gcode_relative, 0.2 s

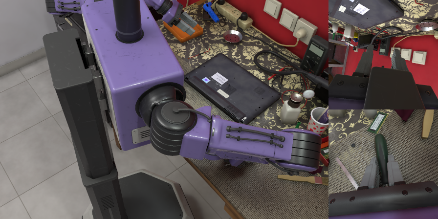R 401 -161 19, 77 -4 -64, -5 -100 0, 21. L 387 369 179, 67 -46 -59, 55 83 -1, 40. Base. Camera -107 -685 1096, 21 59 -78, 94 -34 -1

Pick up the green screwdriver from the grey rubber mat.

T1 G91 G1 X-0.1 Y-0.1 Z23.1 A0.0 B0.0 C0.0 S0.3
T2 G91 G1 X15.2 Y-31.2 Z12.8 A-0.5 B16.2 C-2.4 S40.3
